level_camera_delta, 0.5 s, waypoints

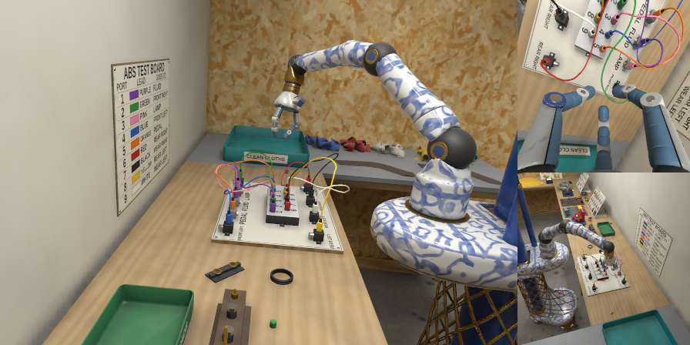R 97 290 1344, -19 95 -25, -98 -16 13, 30, tips 0 -23 147, 20 12 147, -20 12 147. Base. Camera 516, 2 31 95, 100 -8 0

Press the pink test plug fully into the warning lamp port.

R406514451504425538500i500500500m500500500 B500500500
